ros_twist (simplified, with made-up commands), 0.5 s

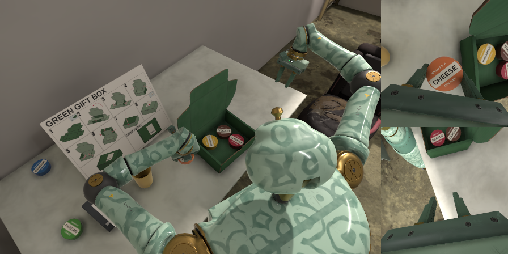R 482 -469 1148, -6 24 -97, 97 24 0, 40. L 437 52 999, 25 -15 -96, -15 -98 11, 72. Base. Camera -21 263 1835, 55 -29 -79, -48 -88 -1

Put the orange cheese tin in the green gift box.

right_twist: {linear: {x: 0.000, y: 0.000, z: 0.000}, angular: {x: 0.00, y: 0.00, z: 0.00}}
right_gripper: {position: 0.040}
left_twist: {linear: {x: -0.045, y: -0.210, z: 0.039}, angular: {x: 0.06, y: 0.03, z: -0.03}}
left_gripper: {position: 0.062}
cmd_vel: {linear: {x: 0.000, y: 0.000}, angular: {z: 0.000}}
